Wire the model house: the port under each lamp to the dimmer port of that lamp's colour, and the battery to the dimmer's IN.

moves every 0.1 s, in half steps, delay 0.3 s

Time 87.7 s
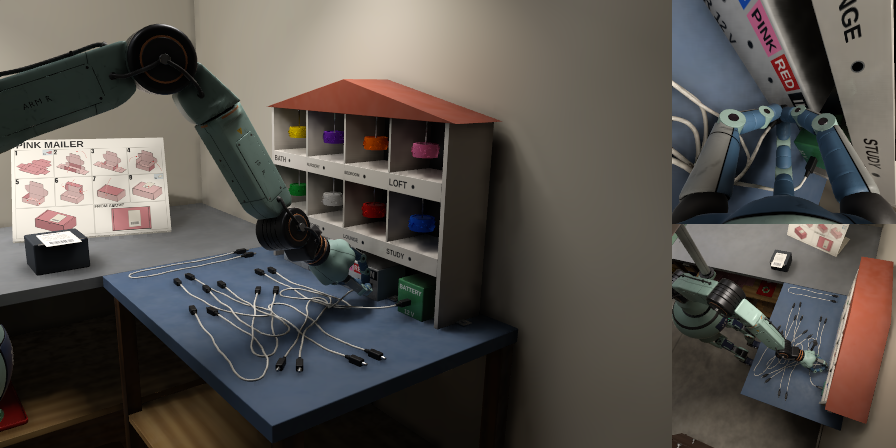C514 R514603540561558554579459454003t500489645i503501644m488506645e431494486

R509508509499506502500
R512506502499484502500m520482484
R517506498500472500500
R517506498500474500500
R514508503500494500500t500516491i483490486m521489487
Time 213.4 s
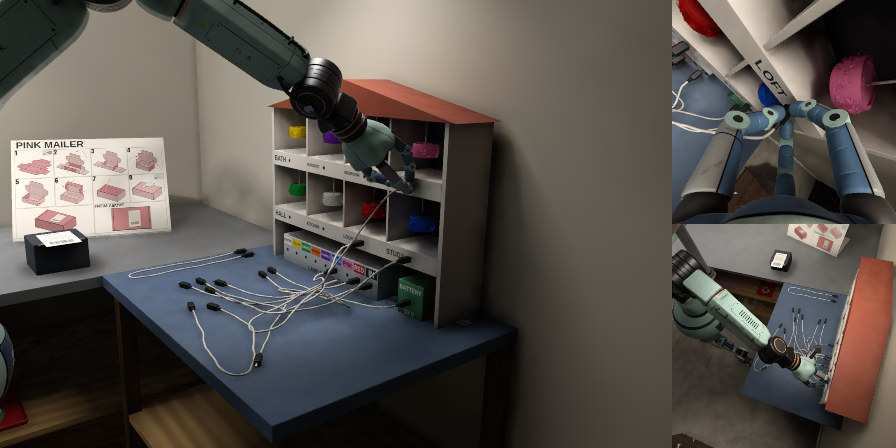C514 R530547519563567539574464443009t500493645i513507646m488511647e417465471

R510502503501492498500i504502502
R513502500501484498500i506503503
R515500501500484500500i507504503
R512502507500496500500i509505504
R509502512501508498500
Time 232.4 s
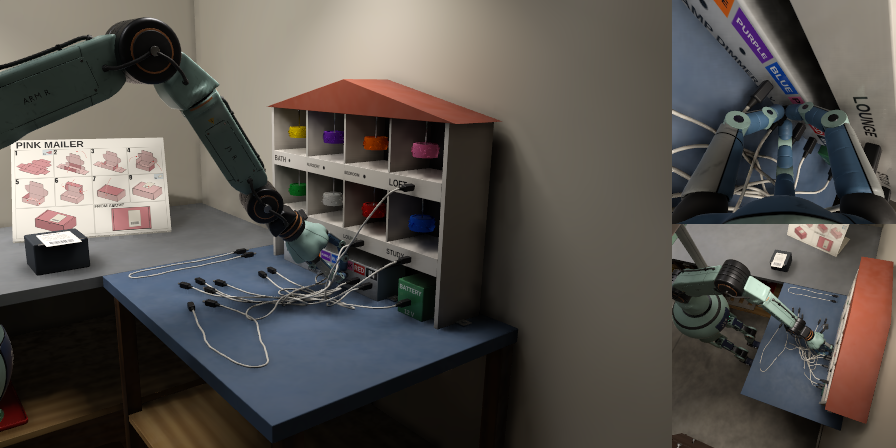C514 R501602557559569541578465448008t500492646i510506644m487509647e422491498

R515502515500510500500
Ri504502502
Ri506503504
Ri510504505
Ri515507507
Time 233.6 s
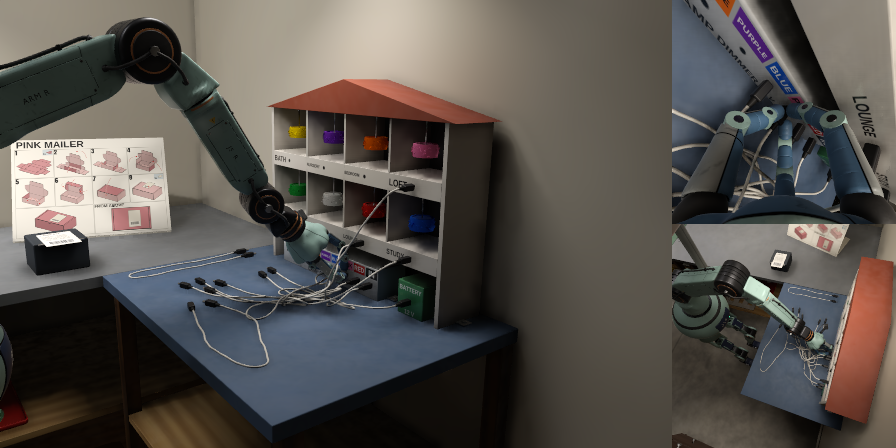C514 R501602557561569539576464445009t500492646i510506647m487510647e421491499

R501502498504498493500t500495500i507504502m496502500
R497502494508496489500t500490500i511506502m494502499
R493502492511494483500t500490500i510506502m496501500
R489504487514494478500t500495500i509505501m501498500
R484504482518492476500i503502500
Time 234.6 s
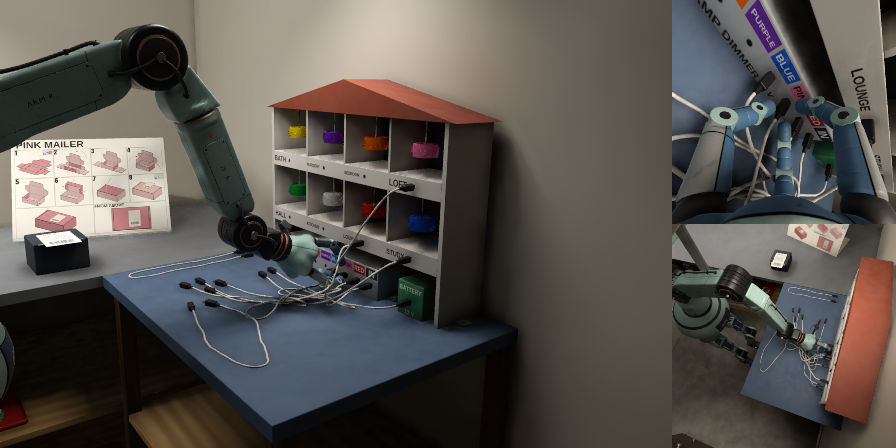C514 R498602553572543554570455444024t500480646i518511646m483510647e424495498

Rt500506498i493496497m507496497
Rt500492503i507504504m490506504
Rt500491504m489507506
Ri507504504
Rm494503502
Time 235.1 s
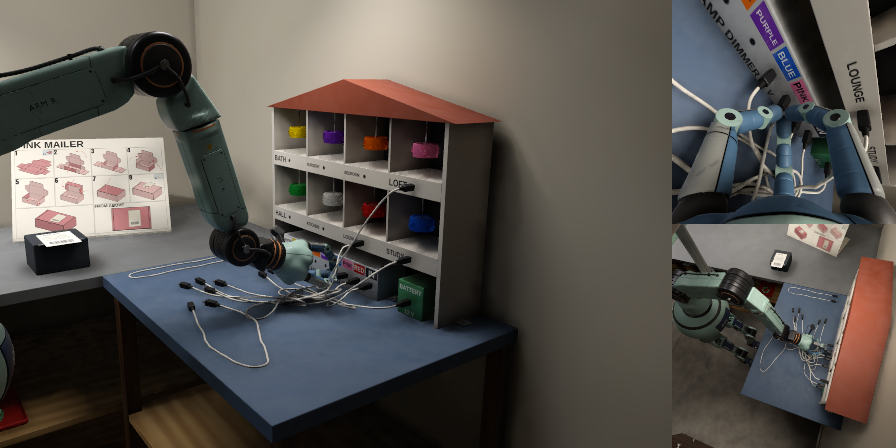C514 R497602552572541556569455444002t500489643i509505642m494503641e425496498

Rt500504501i497498501m503498501
R502502501i496498500
R503504499t500505500i495497500m505497500
R503504499t500506499i495497499m506497499
R503502499t500506500i495497500m506497500
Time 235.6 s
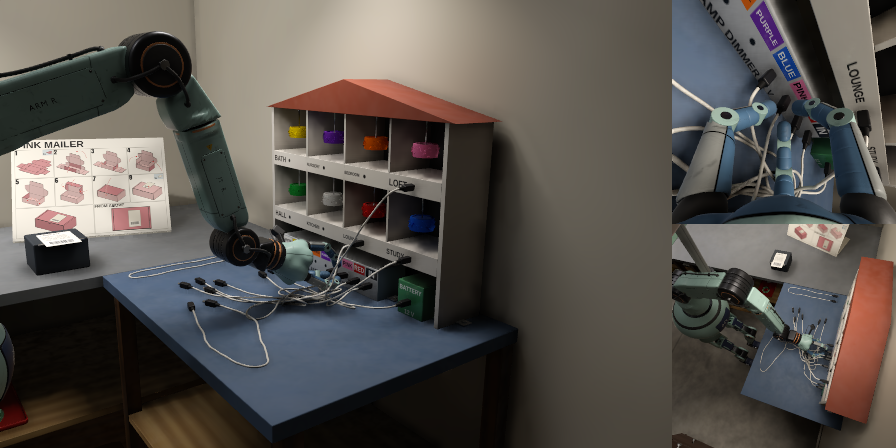C514 R497602552572541556569455444019t500483647i515509647m485509647e425496498

R503502499499500497500t500505500i495497500m505497500
R504502500t500499500i496498500m505497500
R508502507500500500500i495497500m500499499
R513500509i495497500
R515498510i495497500
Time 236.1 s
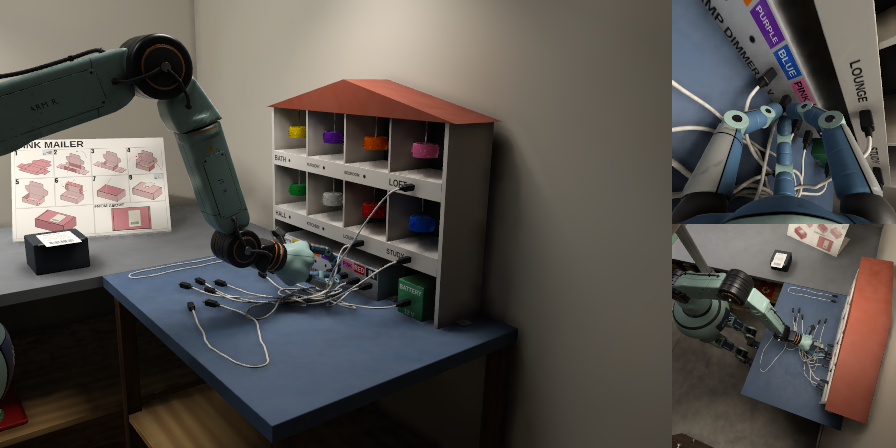C514 R498603552573541556569454444004t500489647i508505647m492505648e425497498

R515496510i494497499
R517494514t500507497i492496495m509496496
R519496515
R517498514
hold
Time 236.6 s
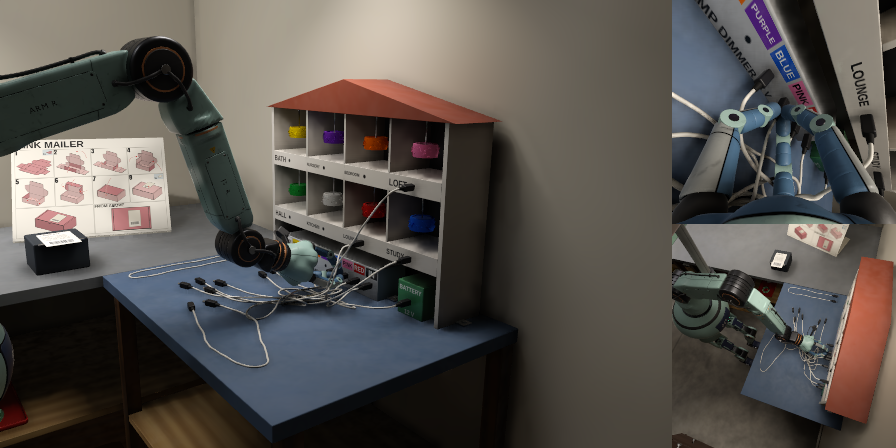C514 R500603553572541555569454444003t500486647i503502647m490504647e426498498

hold
hold
hold
R510500507t500504498i498499498m505498498
R505500503t500501500i499500500m501500500
R504500502t500498500i502501500m498501500
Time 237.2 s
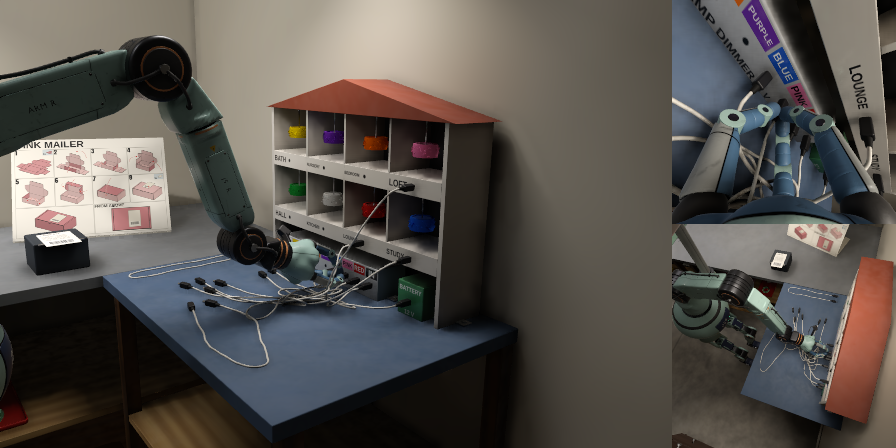C514 R500603554572542555569454444002t500486647i502501646m490504646e425497498

R500500500t500496500i504502500m496502500
R493494496t500491499i514508500m493505500
R485486490t500491499m493506500
R476476482500496500500t500498500m496505500
R469470477497488501500t500503500m499502500
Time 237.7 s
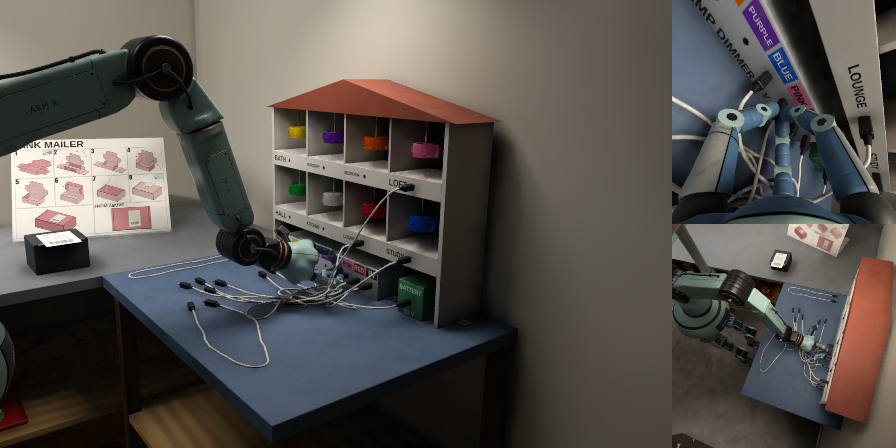C514 R500602553572541556569454444007t500483647i504503646m487505646e425497498

R467458477493468501500
R465446485490446501500i501500501m501500500
R470446497487436502500
R474456511487434502500
R478480524486432501500
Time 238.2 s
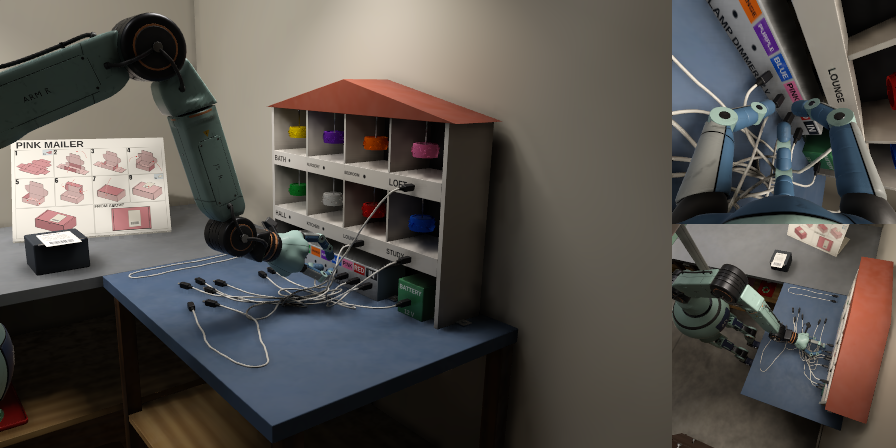C514 R492594549562543566577453458023t500481646i516510646m483510646e424484489

R478504536486430501500
R481520540485430503500
R483524541485432503500
R482526542487434502500
R480528546487434502500
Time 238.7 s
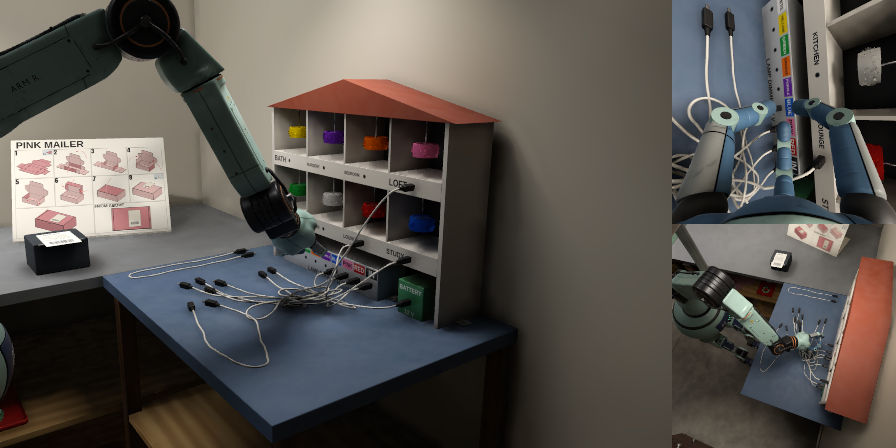C514 R483588555513553584586452516022t500481646i517509647m484510646e429486482

R476532548487436502500
R474534552488440501500
R473532549491458500500
R474528543496480500500
R484516530
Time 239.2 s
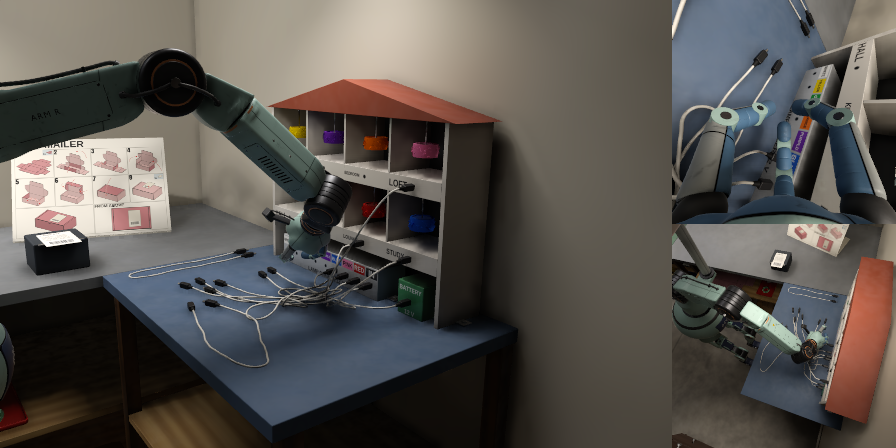C514 R476596567463562569560460569022t500481646i517509647m484510646e434513491

R495504513
hold
hold
hold
hold
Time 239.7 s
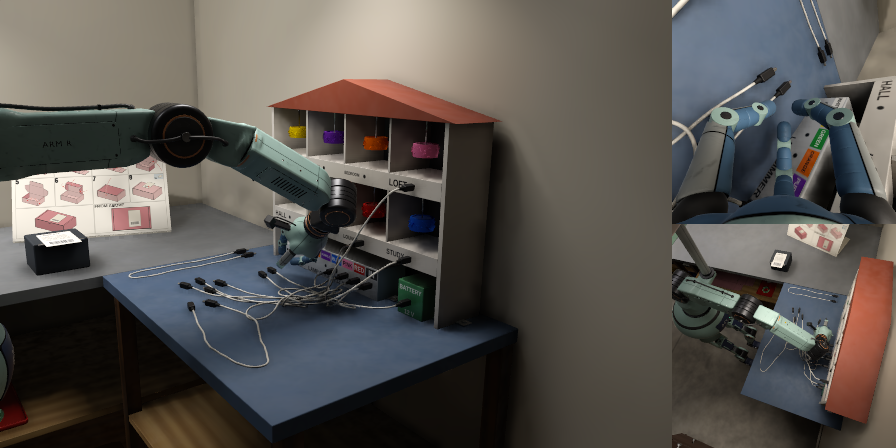C514 R471601575453564561549462578022t500481646i517509647m484510646e433523495

R486502513
R471506528500502500500
R462512536500504500500
R463520535500506500500
R476524523
R490528510
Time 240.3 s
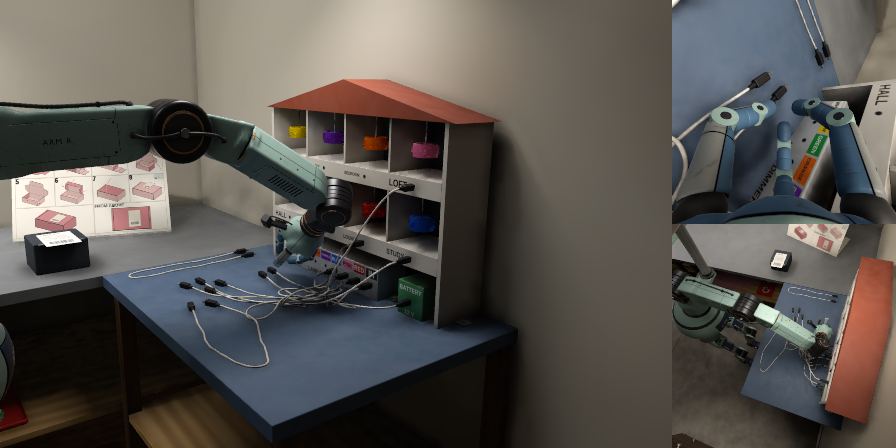C514 R467602579454564561550462577022t500481646i517509647m484510646e431520498

R497528505
R501522503
R500514500
hold
Rt500496502
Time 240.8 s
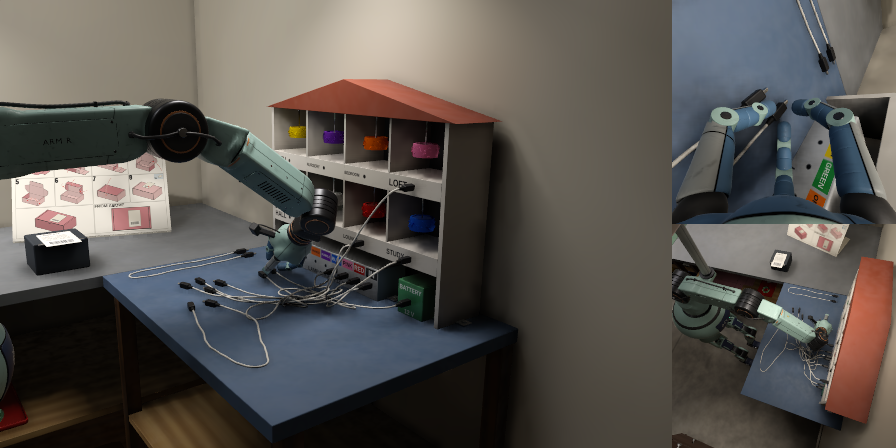C514 R463608583455564562552462576021t500482646i517509647m484510646e430523501

hold
Rt500495503
Rt500494503m498499501
Rt500493503m498498501
hold
Rt500506501i497498500m508494501
Rt500522492m522487486
hold
Rt500515493m516486486
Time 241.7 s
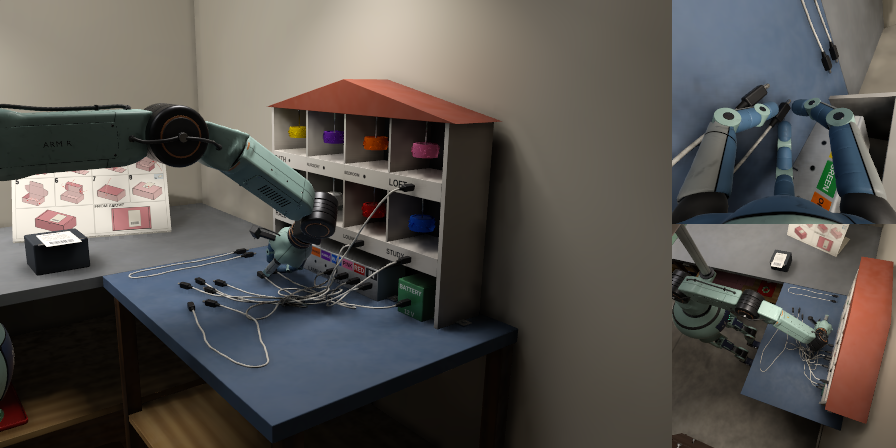C514 R463609583456564563552462576020t500484646i517509647m484510647e430524501

Rt500512494m510481488
Ri499500500m508481490
Rm508481490
Rm508481490
hold
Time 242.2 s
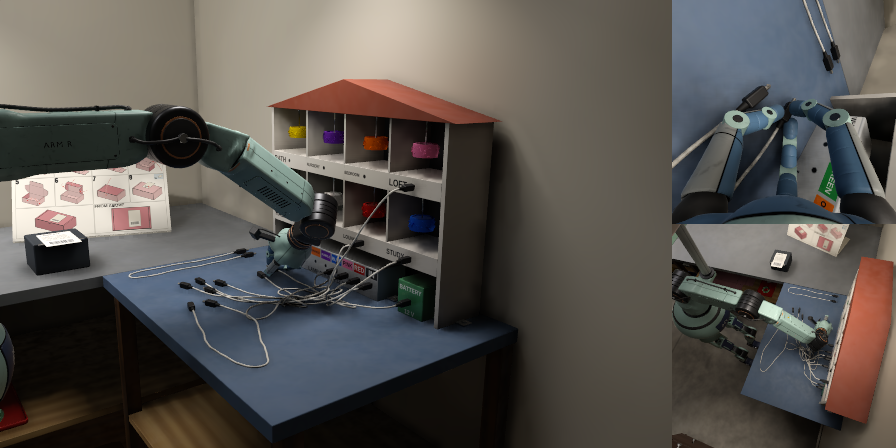C514 R463609583455564562552462576010t500491646i514507647m493513644e430524501

hold
hold
R498484499500502500500
R499468497501510498500
R499462497503532499500
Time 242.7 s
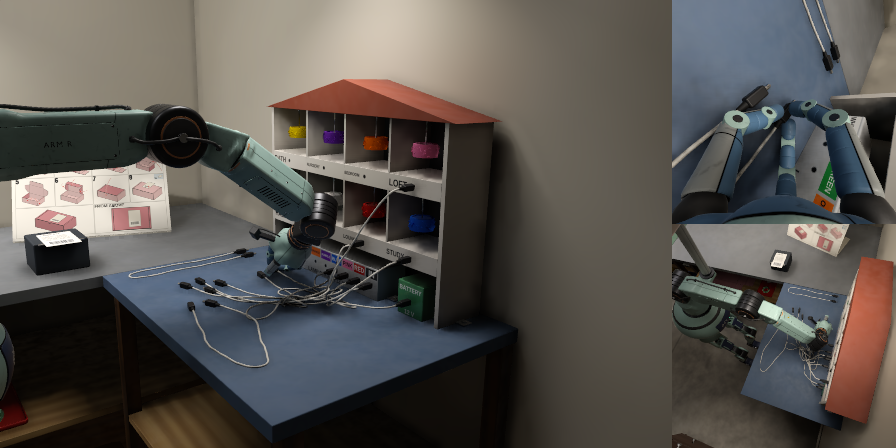C514 R463609583455564562552462576010t500491646i513508647m491512645e430524501

R497466494503554499500
R497470489503566499500
R498476487502566501500
R499482488502564501500
R501484489500564500500
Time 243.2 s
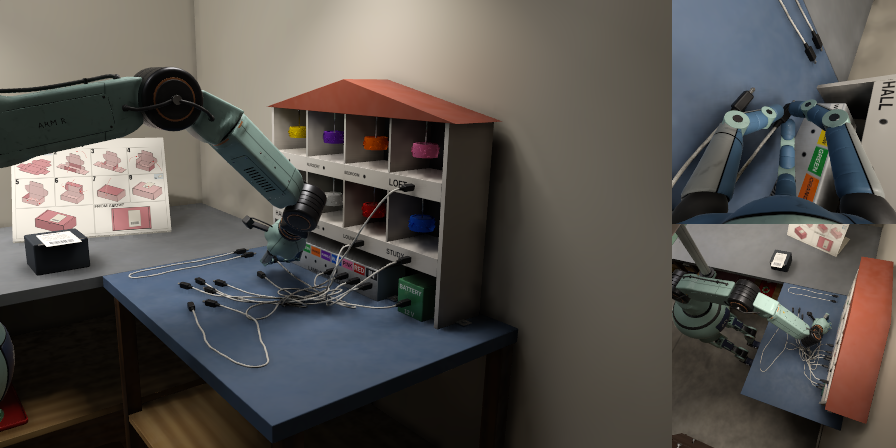C514 R463600582481563576575460552010t500491646i513508647m491511645e425499499

R502488488500560500500
R504490488502558501500
R506494489503558499500
R507496490503556499500
R509498491503556499500
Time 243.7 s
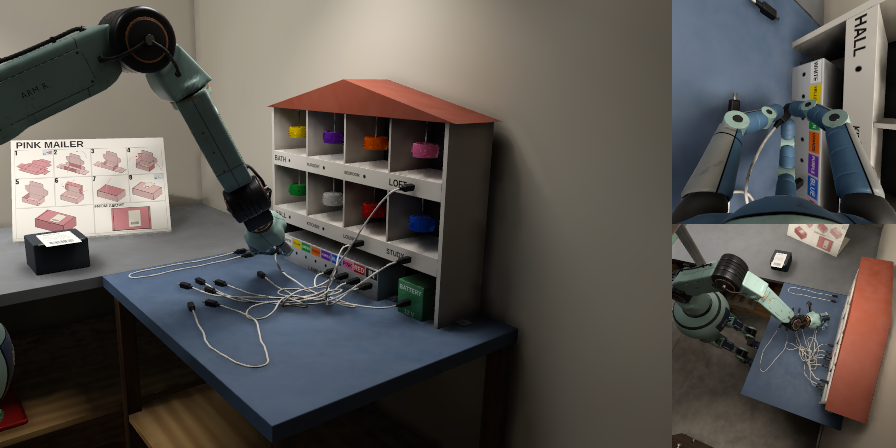C514 R465597579521562575591460507010t500491646i513508647m491511645e415484501

R513502493503558499500
R516508495503558499500
R522512498504556497500
R527520501502548496500
R531526505501538498500
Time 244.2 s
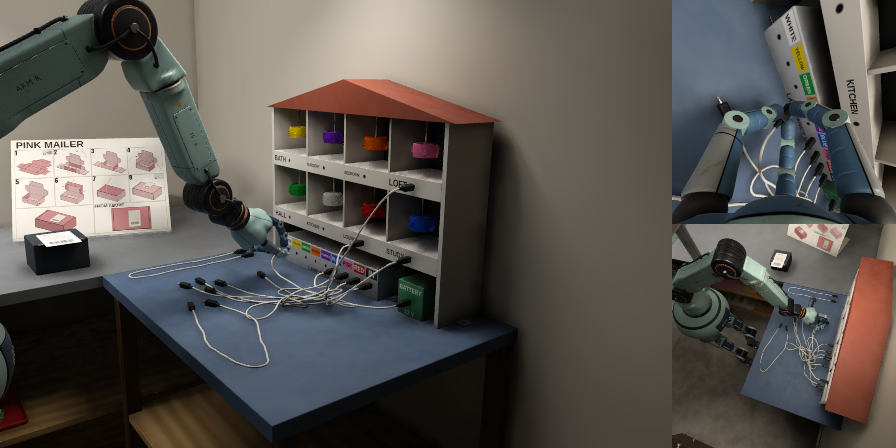C514 R468597576556561555583460460010t500491646i513508647m491511645e407482508

R536526513503524499500
R536520517
R523510512
R507502504500500500500
hold
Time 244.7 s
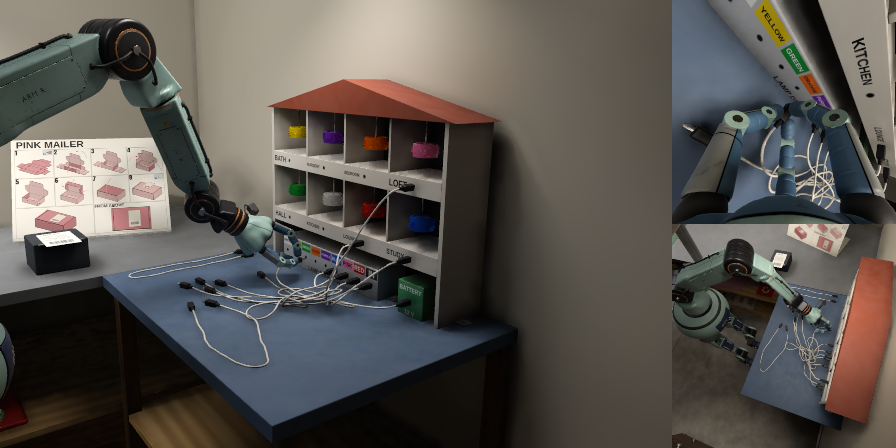C514 R477603577572560535565460435010t500491646i513508647m491511645e406492515

hold
hold
hold
hold
hold
R509498500495476504500
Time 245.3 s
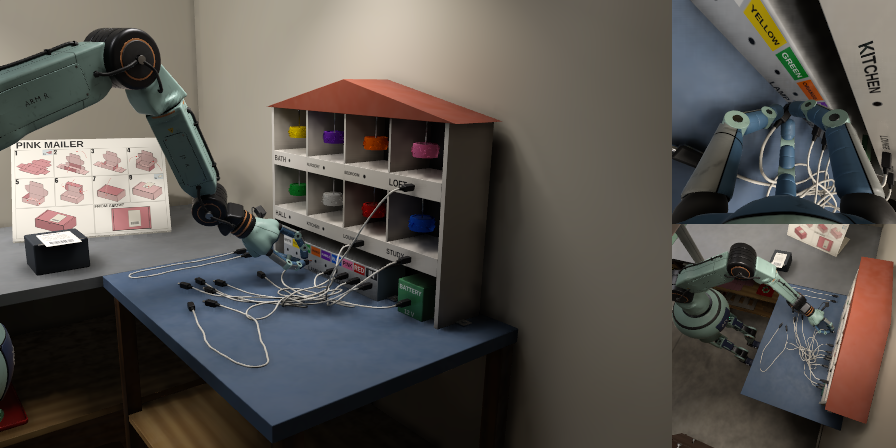C514 R478603578572560535565460435010t500491646i513508647m491511645e406493515

R515496501493458510500
R514498499495468509500
R509500500498488504500
R506502506
R506502506
R507502504
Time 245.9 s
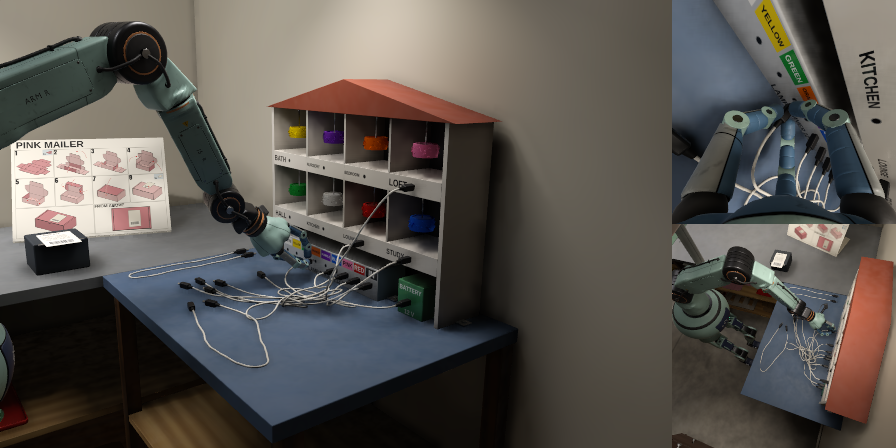C514 R480603578561565546578462451010t500491646i513508647m491511645e411491510

R509500505500498500500
R510500503500494500500
R511498501500490500500
R510498503501498498500
R505498507501510498500
